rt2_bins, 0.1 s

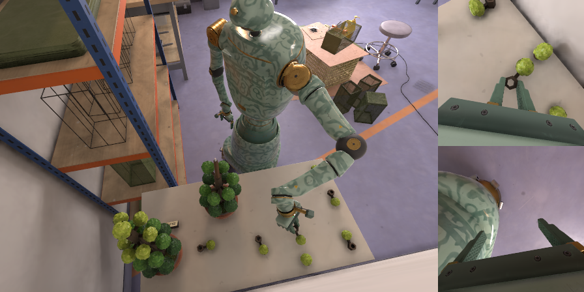R 27 -284 341, 0 1 -100, -1 -100 -1, 110. L 413 584 759, -7 47 -88, 99 16 0, 24. Base. Camera 760 583 1715, -33 -45 -83, -76 65 -5

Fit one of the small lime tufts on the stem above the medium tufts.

0 128 128 128 128 128 128 0 129 124 146 128 128 114 217 128 128 128
